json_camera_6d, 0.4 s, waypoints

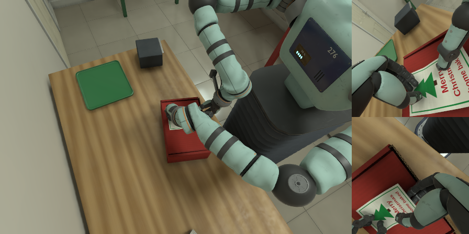R 73 -7 758, -87 41 28, 43 35 84, 26, tips 13 19 104, 18 60 105, 4 56 103. L -8 10 763, -5 48 87, 55 74 -38, 8, tips 12 -29 104, 18 -49 104, 4 -50 104. Base. Camera 759, 5 -48 -87
{"right": {"position": [0.073, -0.007, 0.758], "rotation": [-0.246, -0.844, 0.476, 0.427, 0.347, 0.835], "gripper": 0.026, "thumb": [0.013, 0.019, 0.104], "index": [0.018, 0.060, 0.105], "middle": [0.004, 0.056, 0.103]}, "left": {"position": [-0.008, 0.010, 0.763], "rotation": [0.834, -0.462, 0.302, 0.550, 0.745, -0.379], "gripper": 0.008, "thumb": [0.012, -0.029, 0.104], "index": [0.018, -0.049, 0.104], "middle": [0.004, -0.050, 0.104]}, "base": [0.000, 0.000, 0.000]}

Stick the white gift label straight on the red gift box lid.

{"right": {"position": [0.072, -0.007, 0.759], "rotation": [-0.244, -0.847, 0.471, 0.420, 0.346, 0.839], "gripper": 0.034, "thumb": [0.013, 0.020, 0.104], "index": [0.018, 0.060, 0.105], "middle": [0.003, 0.071, 0.106]}, "left": {"position": [-0.009, 0.014, 0.767], "rotation": [0.834, -0.463, 0.300, 0.550, 0.743, -0.381], "gripper": 0.003, "thumb": [0.014, -0.032, 0.103], "index": [0.018, -0.046, 0.104], "middle": [0.003, -0.049, 0.105]}, "base": [0.000, 0.000, 0.000]}
